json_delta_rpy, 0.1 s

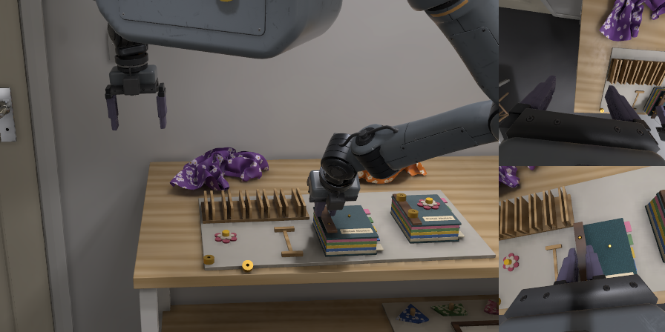R 399 -15 82, 50 34 -79, 56 -83 0, 19. L 318 396 227, 7 -2 -100, 46 -89 5, 94. Base. Camera -886 -515 731, 82 43 -38, 47 -88 1

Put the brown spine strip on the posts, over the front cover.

{"right": {"position": {"x": 0.7, "y": 0.6, "z": -1.1}, "grip": 0.00}}
